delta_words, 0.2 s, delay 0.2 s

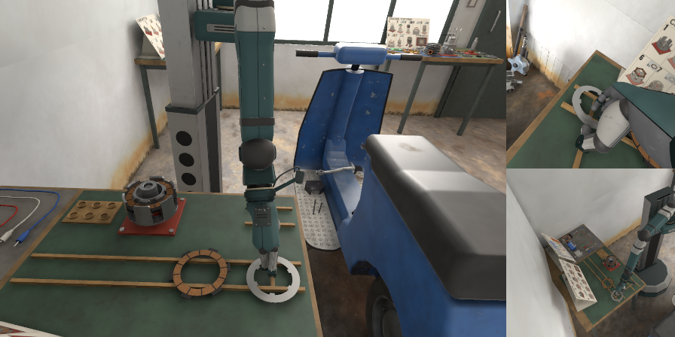R 60 495 386, 19 98 -2, -10 0 -99, 19, tips 17 23 107, 17 71 108, 6 43 74. Base. Camera 499, 2 55 83, 100 -3 0

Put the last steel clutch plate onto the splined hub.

R left 1 down 4 near 3 close 8t500503500i501491500m500500499 B500500500
